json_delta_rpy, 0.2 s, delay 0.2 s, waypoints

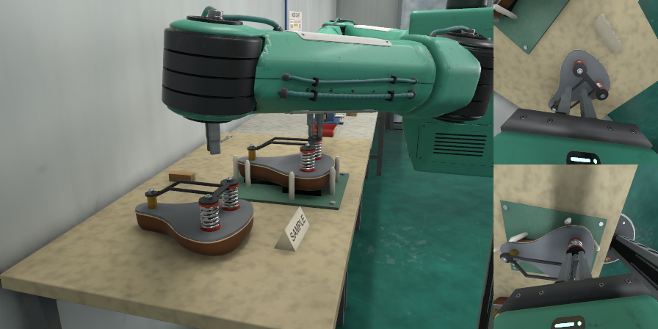R 374 -117 145, 0 0 -100, -92 -40 0, 12. L 501 228 186, 0 0 -100, -63 78 0, 17. Base. Camera 118 969 414, 37 -88 -31, -93 -38 -3

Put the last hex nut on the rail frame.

{"right": {"position": {"x": 0.1, "y": 0.1, "z": -0.7}, "rotation": {"roll": 0.0, "pitch": 0.1, "yaw": 10.2}, "grip": 0.20}, "left": {"position": {"x": -0.1, "y": 0.6, "z": 0.0}, "rotation": {"roll": 0.3, "pitch": 0.2, "yaw": -0.8}}, "base": {"forward": -0.4, "left": -0.2, "turn_left": 0.0}}
